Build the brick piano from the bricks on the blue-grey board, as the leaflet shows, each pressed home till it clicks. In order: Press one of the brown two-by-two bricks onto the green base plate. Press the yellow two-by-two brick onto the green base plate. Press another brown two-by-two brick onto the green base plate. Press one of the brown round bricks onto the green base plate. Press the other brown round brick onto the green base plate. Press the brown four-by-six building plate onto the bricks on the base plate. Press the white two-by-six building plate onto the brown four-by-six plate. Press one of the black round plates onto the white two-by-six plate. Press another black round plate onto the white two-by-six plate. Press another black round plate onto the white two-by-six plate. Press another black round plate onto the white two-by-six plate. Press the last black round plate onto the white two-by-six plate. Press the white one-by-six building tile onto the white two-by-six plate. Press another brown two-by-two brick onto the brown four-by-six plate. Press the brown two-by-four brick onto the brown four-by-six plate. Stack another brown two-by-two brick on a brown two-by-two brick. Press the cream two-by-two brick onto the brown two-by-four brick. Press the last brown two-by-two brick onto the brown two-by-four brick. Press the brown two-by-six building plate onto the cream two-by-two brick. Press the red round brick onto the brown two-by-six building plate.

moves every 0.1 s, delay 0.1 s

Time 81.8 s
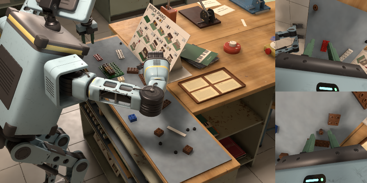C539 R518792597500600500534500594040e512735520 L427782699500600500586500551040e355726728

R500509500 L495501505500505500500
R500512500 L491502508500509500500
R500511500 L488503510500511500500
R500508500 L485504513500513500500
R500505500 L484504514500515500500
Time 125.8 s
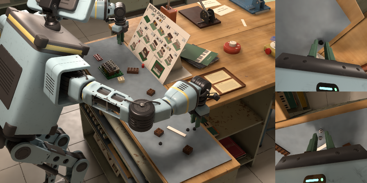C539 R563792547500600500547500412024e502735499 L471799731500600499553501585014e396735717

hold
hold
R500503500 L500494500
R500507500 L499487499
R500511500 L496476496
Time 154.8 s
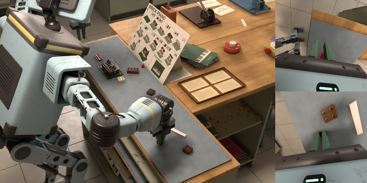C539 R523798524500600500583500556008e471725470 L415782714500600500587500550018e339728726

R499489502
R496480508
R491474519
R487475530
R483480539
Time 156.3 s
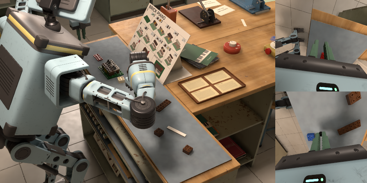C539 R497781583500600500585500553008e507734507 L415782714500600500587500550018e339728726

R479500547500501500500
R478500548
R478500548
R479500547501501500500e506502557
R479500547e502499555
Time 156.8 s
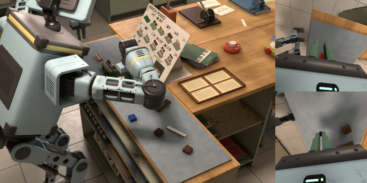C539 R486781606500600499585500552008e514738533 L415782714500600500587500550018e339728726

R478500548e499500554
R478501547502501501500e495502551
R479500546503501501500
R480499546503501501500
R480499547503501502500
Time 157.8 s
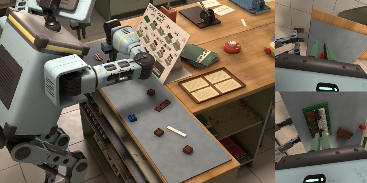C539 R464782657496600507587500549008e504739585 L415782714500600500587500550018e339728726

R496508510503500501500
R499506503
R499503500501500500500
R500501500
hold
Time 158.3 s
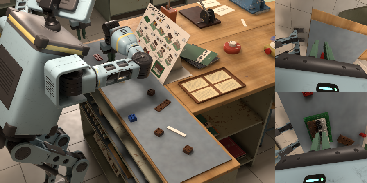C539 R462785661495599511587499549008e502741588 L415782714500600500587500550018e339728726

hold
hold
R499502500
R498503500
R499505500
R500505500
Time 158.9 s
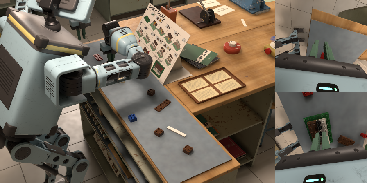C539 R461786661494599511587499549008e501741588 L415782714500600500587500550018e339728726

R500504500
R499503501
R499503502
R499502502498500499500
R499502502492500496500
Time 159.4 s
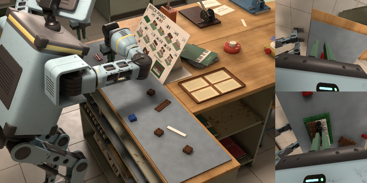C539 R461788662495599510587500549008e501742589 L415782714500600500587500550018e339728726

R499502501490500495500
R500504500494500497500
R500506500
R500507500
R500509499
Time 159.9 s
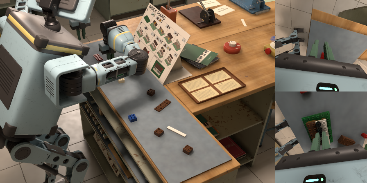C539 R461788662500600501587500549008e497740594 L415782714500600500587500550018e339728726

R501511499
R501500500
hold
hold
hold
hold
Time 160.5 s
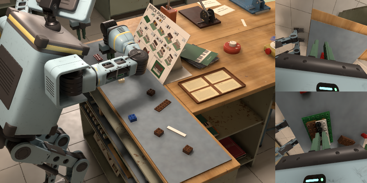C539 R461788662500600500587500549008e497741594 L415782714500600500587500550018e339728726

hold
R500500499500500499540
R500500499500500499540
R500500500500500500540
R501499500500500500540
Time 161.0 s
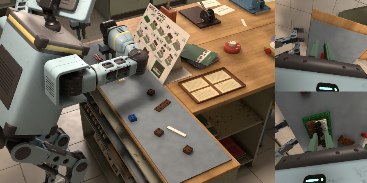C539 R461788662500600500587500549029e497740594 L415782714500600500587500550018e339728726

R502494497500501500540
R505490491500502500540
R513490480500505500540
R521493470499508500530
R526496463499511500500
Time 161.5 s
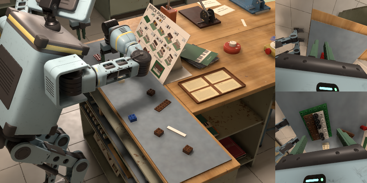C539 R466784654500600500590500543108e503739587 L415782714500600500587500550018e339728726

R529498458500512500500e523499455
R529500456500512500500
R530500456500512500500
R530500456499512501500
R530500456499512501500
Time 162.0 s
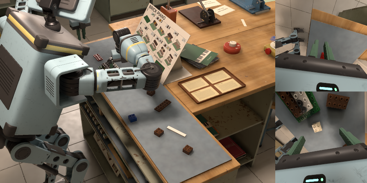C539 R481784633501600501597499523110e512740566 L415782714500600500587500550018e339728726

R529501457499512500500
R530500457500512500500e503496448
R530500456500512500500e500493446
R530500456499512500500
R529500456499512500500
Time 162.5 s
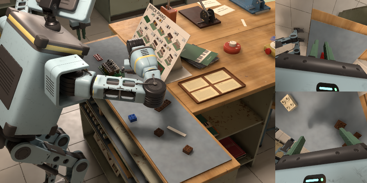C539 R499784606500600500600500498110e514738531 L415782714500600500587500550018e339728726

R529500457500512500500
R530500457500512500500
R530500456500512500500
R530500456499512500500
R530500456499512500500
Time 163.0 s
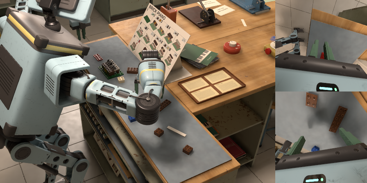C539 R515784582500600500597500475110e506736506 L415782714500600500587500550018e339728726

R530500456500512500500
R530501456500512499500
R529501457500512499500
R529502457500512500500
R530505456499512500500
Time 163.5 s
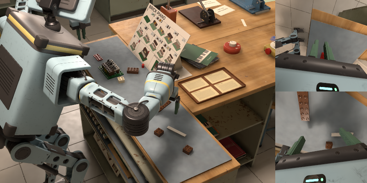C539 R530784560500600500590500456110e497733492 L415782714500600500587500550018e339728726

R529508458499511500500
R523512467500509500500
R515514477500507499500
R508513487
R503509496
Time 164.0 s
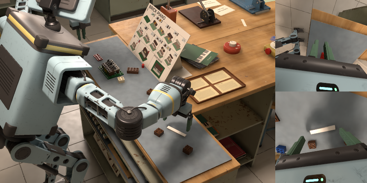C539 R542790542500600500581500441110e491732485 L415782714500600500587500550018e339728726

R501505500
R500502501
hold
hold
R500505500
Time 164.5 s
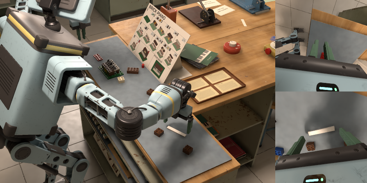C539 R542792542500600500581499441110e491732485 L415782714500600500587500550018e339728726

R500511499500501500500
R500515499
R500515500
R500512501
R500507501
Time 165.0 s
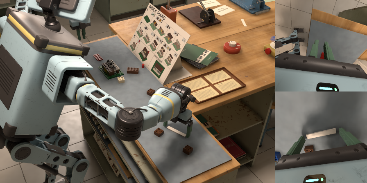C539 R542798542500600500580500440110e491733485 L415782714500600500587500550018e339728726

R499503500
hold
hold
hold
R500500500500500500460
R500500500500500500460
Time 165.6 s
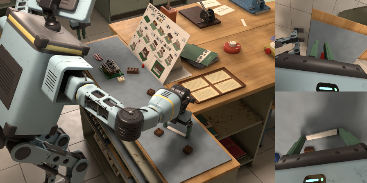C539 R542799542500600500580500440110e491733485 L415782714500600500587500550018e339728726

R500500500500500500460
R500500500500500501490
R500495500500500501490
R499488502500500500490
R495480508
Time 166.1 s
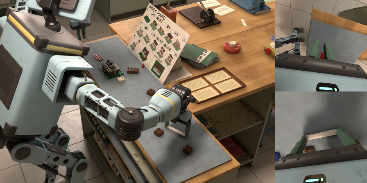C539 R542797542500600500580500440095e491733485 L415782714500600500587500550018e339728726

R489474518500502500500
R482474529500503500500
R477479537500504500500e512499512
R474485542500504500500e515500517
R472489544500504501500e518501522
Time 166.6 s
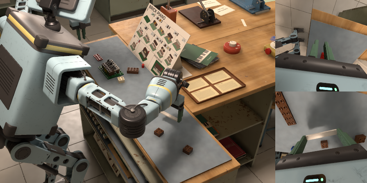C539 R533786556501600500577499436095e494732488 L415782714500600500587500550018e339728726

R471493545500504501500e519504525
R472495545501505500500
R472497545501505500500
R472498544500504501500
R471499544500504501500
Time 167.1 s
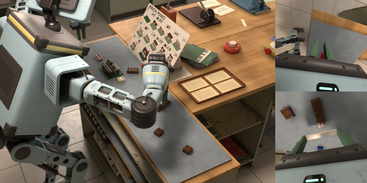C539 R516782583500600500571500430095e507735507 L415782714500600500587500550018e339728726

R471500545500504500500
R472500545500504500500
R471500545501505500500e512502546
R472500544501505500500
R471500545500504500500
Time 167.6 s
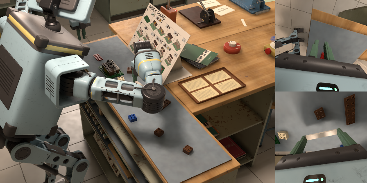C539 R500782608500600500564500423095e514738533 L415782714500600500587500550018e339728726

R472500545500504500500
R472500545500504500500
R471499545499504500500
R471499545498505501500e490497556
R471499545497505501500
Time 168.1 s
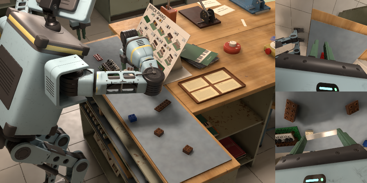C539 R485782633499600497558498418095e513739563 L415782714500600500587500550018e339728726

R471499545498504501500
R472500545498504500500
R472500545498504500500
R474502541497504500500
R479505534497503500500e476498534
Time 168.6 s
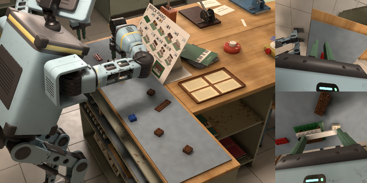C539 R470782655497600492552494415095e503738587 L415782714500600500587500550018e339728726

R487507522498502501500e483498522
R494507511499501501500
R499506504
R500503501500500500500
hold
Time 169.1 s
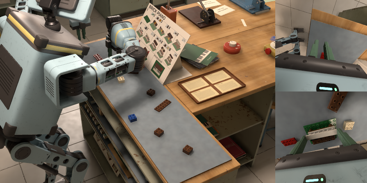C539 R465785663496599489549492413095e495738598 L415782714500600500587500550018e339728726

hold
R500500499
R500502499499500500500
R500503499
R500504499
R500504500
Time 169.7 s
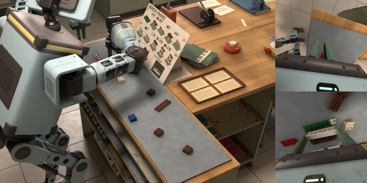C539 R465786663496599488549491413095e495739598 L415782714500600500587500550018e339728726

R500504500
R500503500
R500502499
R499502498
R499502498
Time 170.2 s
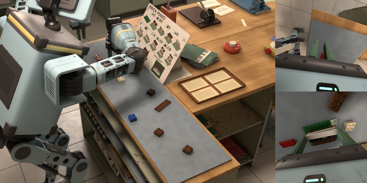C539 R465788663496599488549491413095e495740598 L415782714500600500587500550018e339728726

R500502498502500499500
R500503499505500498500
R500503500507500498500
R500503500507500498500
R500504500505500499500
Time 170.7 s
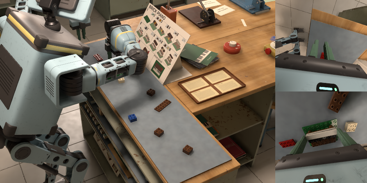C539 R465789662499600496549497413095e497741594 L415782714500600500587500550018e339728726

R500505500
R500507500
R500509500500500500500
R500511500
R500512500
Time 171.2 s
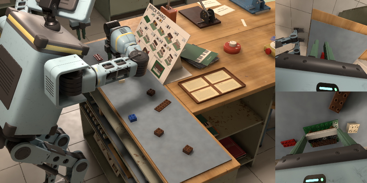C539 R465790662500600500549500413095e498742593 L415782714500600500587500550018e339728726

R500513500
R500515500
R501500501
R500500500
hold
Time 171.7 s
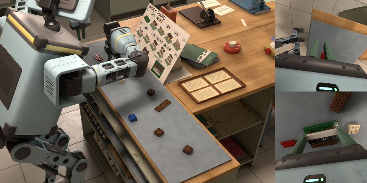C539 R465790662500600500549500413095e498742593 L415782714500600500587500550018e339728726

hold
hold
hold
R500500500500500500510
hold
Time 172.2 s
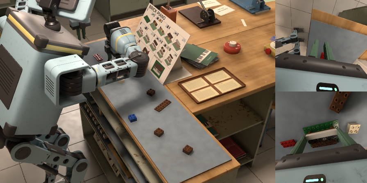C539 R465790662500600500549500413099e498742593 L415782714500600500587500550018e339728726

hold
hold
R500498500
R500491500
R501483497500499500500
R508481485500494500500
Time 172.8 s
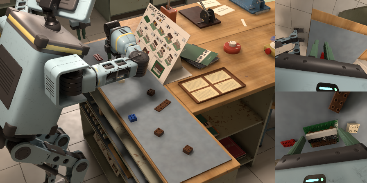C539 R465789662500600500549500413105e498741593 L415782714500600500587500550018e339728726

R517483472500489500500
R524490460500486500500
R527495455500484500500e524497454
R528499452499482500500e522497450
R528500452499482500500
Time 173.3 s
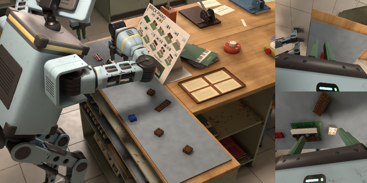C539 R475781646500600500566500425105e508739577 L415782714500600500587500550018e339728726

R528501452499482501500
R529500452499482500500
R528500452500482500500
R528500452500482500500
R528500452499482500500e498495445
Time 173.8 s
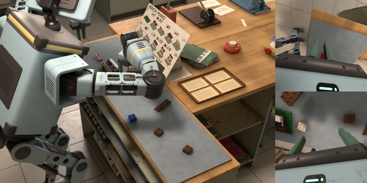C539 R492781617500600501589500455105e515739541 L415782714500600500587500550018e339728726

R528500452499482500500e494494445
R528501453499482500500e490495446
R529501452499482500500e487493447
R528500452500482500500
R528500452500482500500
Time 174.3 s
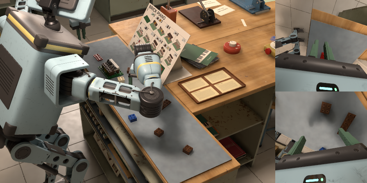C539 R507782590500600500599500488105e508735511 L415783714500600500587500550018e339728726

R528499452499482500500
R528500452499482500500
R528500453500482500500
R528500452500482500500
R528500452499482500500
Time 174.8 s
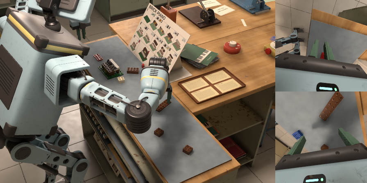C539 R521781567500600500598500519105e498732493 L415782714500600500587500550018e339728726

R528500452499482499500
R528501452500482499500
R528501452500482500500
R528502452500482500500
R528504452499482500500
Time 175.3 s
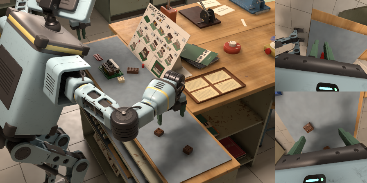C539 R536781540500600500586500550105e487729481 L415782714500600500587500550018e339728726

R528508453499482499500
R526512456500483499500
R519517466500487500500
R513519477499491500500
R507515490
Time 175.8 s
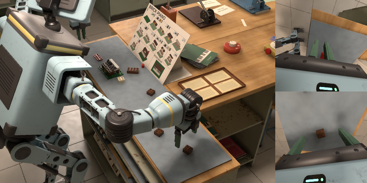C539 R551788515499600500566500575105e484728478 L415782714500600500587500550018e339728726

R502510497500498499500
R500505500
hold
hold
R500505500500501500460
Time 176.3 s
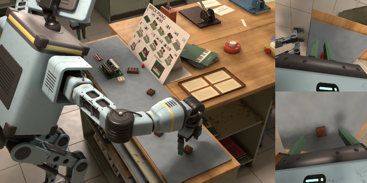C539 R552792514500600500564500577105e484728478 L415782714500600500587500550018e339728726

R500509500500501500460
R500512500499500500460
R500512500500500500461
R500509500500500500500
R500505500
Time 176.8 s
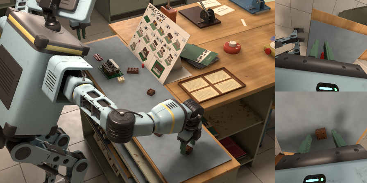C539 R552797513500600500564500577049e484729479 L415782714500600500587500550018e339728726

hold
hold
hold
R500500500500500500460
R500500500500500500460
R500500500500500500460
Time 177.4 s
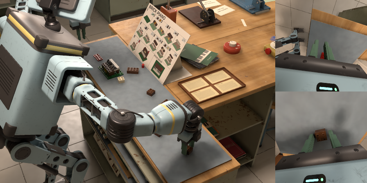C539 R552798514500600500564500577036e484729479 L415782714500600500587500550018e339728726

R500500500500500500469
hold
hold
R500496501
R499488502
R495479508500498500500
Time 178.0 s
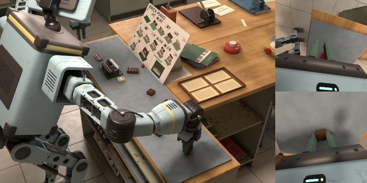C539 R552795514500600500564500577030e484729479 L415782714500600500587500550018e339728726

R488473518500495500500
R481474529500493501500
R476479537500492501500
R473485542501491501500
R471490543501490500500
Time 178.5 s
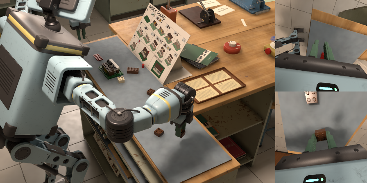C539 R542784528500600500555500584030e484727478 L415782714500600500587500550018e339728726

R471493544500490500500
R471495546500490501500
R470497546500489501500
R470498545500489501500e518504518 Le500500501
R470499545501490500500e521503522
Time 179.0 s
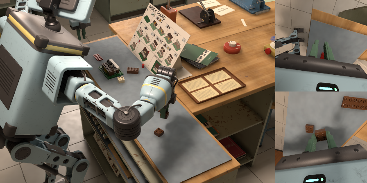C539 R525781555500600499535501594030e492731486 L415782714500600500587500550018e339728726

R471499546501490500500e522504525
R470500545500490501500
R470500545500490501500
R470501544500490500500
R471500545501490500500
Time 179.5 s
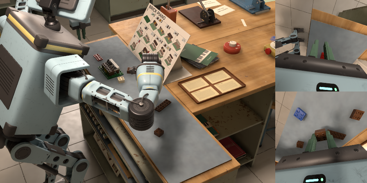C539 R510781577500600500519500598030e502733499 L415782714500600500587500550018e339728726

R471500545500489500500e521505546
R470500545500489500500e519503550
R471500545500490500500e515504552 Le500497500
R470500545500490501500e511506556
R470500545501490501500e507503555
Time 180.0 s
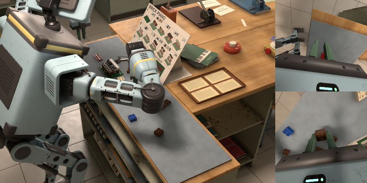C539 R494780602500600499499501600030e513736526 L415782714500600500587500550018e339728726

R470500545501490500500
R470499546501490499500
R470500545501489500500
R471500544502489500500
R471499544503490499500
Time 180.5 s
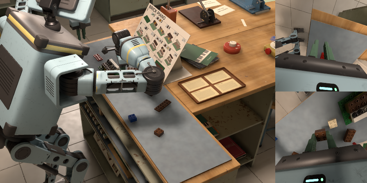C539 R476780629500600501477499597030e513738563 L415782714500600500587500550018e339728726

R470499544504490499500e485497547
R469499544504490499500e483496545
R470500544503490498500e480497544
R471501543503490498500e477498542
R473503540504490499500e478499535
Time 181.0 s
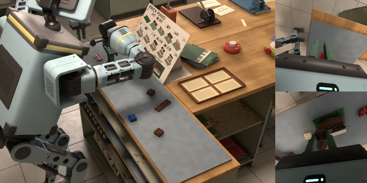C539 R461780651502600506461496592030e505737583 L415782714500600500587500550018e339728726

R478506532504492499500
R486507521503495499500
R493507510503498499500
R498506502
hold
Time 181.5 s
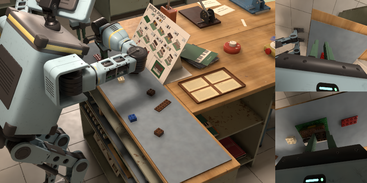C539 R452783663503599511451492587030e496738596 L415782714500600500587500550018e339728726

R500501500
hold
hold
R500500500500499500500
R500501500
